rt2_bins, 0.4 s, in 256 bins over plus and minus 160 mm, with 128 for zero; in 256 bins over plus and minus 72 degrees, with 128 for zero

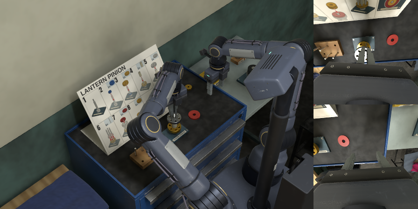R 416 -247 121, 0 0 -100, 0 -100 0, 65. L 451 -20 117, 0 0 -100, -18 -98 0, 6. Base. Camera -466 896 1504, 52 -47 -72, -69 -72 -3

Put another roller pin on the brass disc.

0 128 128 128 128 128 128 104 128 128 128 128 128 128 207 128 128 128
